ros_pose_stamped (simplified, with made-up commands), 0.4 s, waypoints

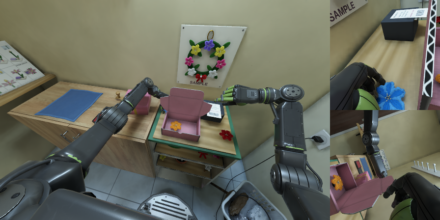R 548 -154 999, 37 62 -70, -38 78 49, 30, tips 15 15 124, 15 78 126, 6 43 74, -10 40 66, -21 39 60. L 613 108 824, -31 -25 -92, -62 79 0, 44, tips 15 -6 124, 15 -87 126, 6 -43 74, -10 -40 66, -21 -39 60. Base. Camera 103 18 1346, 69 16 -71, 22 -97 0
right_pose: {position: {x: 0.5477, y: -0.1538, z: 0.9988}, orientation: {x: -0.124, y: 0.912, z: 0.304, w: 0.245}}
right_gripper: {position: 0.0304}
right_thumb: {thumb_x: 0.0153, thumb_y: 0.0155, thumb_z: 0.1244}
right_index: {index_x: 0.0152, index_y: 0.0783, index_z: 0.1256}
right_middle: {middle_x: 0.0062, middle_y: 0.0435, middle_z: 0.0744}
right_ring: {ring_x: -0.0098, ring_y: 0.0401, ring_z: 0.0664}
right_little: {little_x: -0.0209, little_y: 0.0386, little_z: 0.0600}
left_pose: {position: {x: 0.6130, y: 0.1081, z: 0.8237}, orientation: {x: 0.320, y: -0.925, z: 0.068, w: 0.193}}
left_gripper: {position: 0.0444}
left_thumb: {thumb_x: 0.0148, thumb_y: -0.0059, thumb_z: 0.1240}
left_index: {index_x: 0.0153, index_y: -0.0872, index_z: 0.1257}
left_middle: {middle_x: 0.0063, middle_y: -0.0434, middle_z: 0.0740}
left_ring: {ring_x: -0.0098, ring_y: -0.0403, ring_z: 0.0659}
left_little: {little_x: -0.0215, little_y: -0.0387, little_z: 0.0598}
base: {forward: 0.0000, left: 0.0000, turn_left: 0.000}

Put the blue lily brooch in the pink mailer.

right_pose: {position: {x: 0.5477, y: -0.1533, z: 0.9988}, orientation: {x: -0.124, y: 0.912, z: 0.306, w: 0.243}}
right_gripper: {position: 0.0300}
right_thumb: {thumb_x: 0.0152, thumb_y: 0.0154, thumb_z: 0.1244}
right_index: {index_x: 0.0152, index_y: 0.0784, index_z: 0.1256}
right_middle: {middle_x: 0.0062, middle_y: 0.0434, middle_z: 0.0738}
right_ring: {ring_x: -0.0099, ring_y: 0.0400, ring_z: 0.0668}
right_little: {little_x: -0.0205, little_y: 0.0386, little_z: 0.0599}
left_pose: {position: {x: 0.6126, y: 0.1082, z: 0.8221}, orientation: {x: 0.320, y: -0.925, z: 0.068, w: 0.192}}
left_gripper: {position: 0.0274}
left_thumb: {thumb_x: 0.0150, thumb_y: -0.0190, thumb_z: 0.1249}
left_index: {index_x: 0.0153, index_y: -0.0765, index_z: 0.1257}
left_middle: {middle_x: 0.0063, middle_y: -0.0435, middle_z: 0.0741}
left_ring: {ring_x: -0.0099, ring_y: -0.0404, ring_z: 0.0658}
left_little: {little_x: -0.0210, little_y: -0.0391, little_z: 0.0594}
base: {forward: -0.0001, left: 0.0000, turn_left: 0.000}
